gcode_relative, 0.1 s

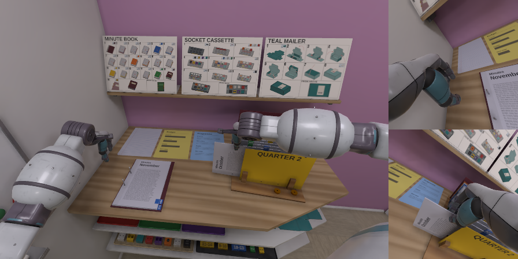R 610 -494 217, 12 -9 -99, 78 -61 15, 0, tips 21 51 153, 33 68 154, 9 68 154. L 896 64 157, 6 -2 -100, -98 20 -6, 52, tips 21 -22 153, 30 -94 154, 6 -95 154. Base. Head -26 34. Camera 125 -39 735, 75 -36 -56, -44 -90 0

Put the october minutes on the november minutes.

T1 G91 G1 X2.6 Y3.1 Z3.3
T2 G91 G1 X0.0 Y0.0 Z0.0 A0.0 B0.0 C0.0 S52.0
